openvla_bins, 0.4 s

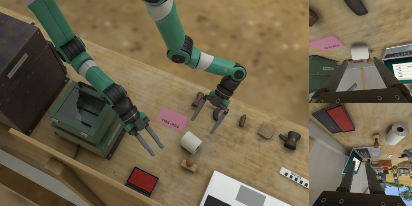R 6 163 1141, 58 78 21, 73 -62 29, 30. L 193 86 1281, -47 83 30, 77 55 -33, 80. Base. Camera 1277, -4 -46 -89

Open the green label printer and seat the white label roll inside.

128 128 128 128 128 128 97 111 159 141 128 130 133 255 128 128 128
